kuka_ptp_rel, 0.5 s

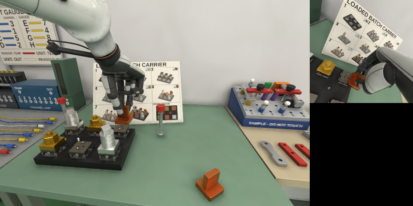R joints 32 4 102 10 49 -52, 593 -242 965, 0 -2 -100, 100 -9 0, 8, tips 22 52 176, 34 81 178, 9 82 178, -14 60 80, -31 60 72. Torso joints 361. Base. Camera 160 -420 1180, 91 13 -40, 14 -99 -1

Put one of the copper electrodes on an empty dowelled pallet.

PTP_REL {A1 -1.47, A2 2.54, A3 0.18, A4 4.33, A5 -0.25, A6 -7.46}
GRIP(0.0)
SET_index({index_x -0.1, index_y -1.2, index_z -1.0})
